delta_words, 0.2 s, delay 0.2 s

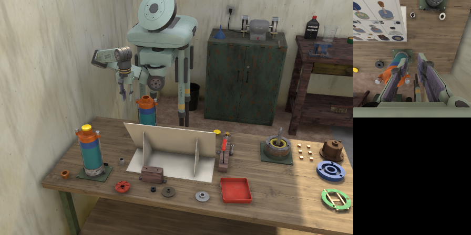R -271 805 1491, -1 100 0, -98 -1 19, 27. Base. Camera 1142, 0 53 85, 100 0 0

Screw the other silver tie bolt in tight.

R right 26 away 13 ccw 18
